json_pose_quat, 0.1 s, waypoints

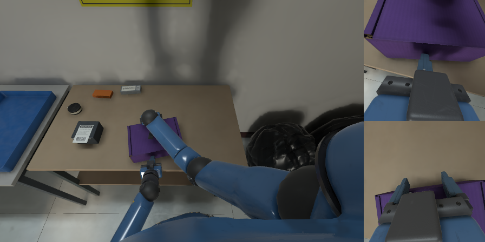R 684 -7 85, 59 -2 -81, -3 -100 0, 85. L 464 33 38, 82 -13 -56, -15 -99 0, 0. Base. Camera 99 -20 848, 56 -16 -81, -27 -96 0
{"right": {"position": [0.684, -0.007, 0.085], "rotation": [0.003, 0.950, -0.016, 0.311], "gripper": 0.085}, "left": {"position": [0.464, 0.033, 0.038], "rotation": [0.035, 0.880, -0.069, 0.469], "gripper": 0.000}, "base": [0.000, 0.000, 0.000]}

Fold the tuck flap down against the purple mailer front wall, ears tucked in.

{"right": {"position": [0.677, -0.006, 0.081], "rotation": [0.003, 0.954, -0.009, 0.301]}, "left": {"position": [0.476, 0.031, 0.041], "rotation": [0.036, 0.879, -0.068, 0.471]}}
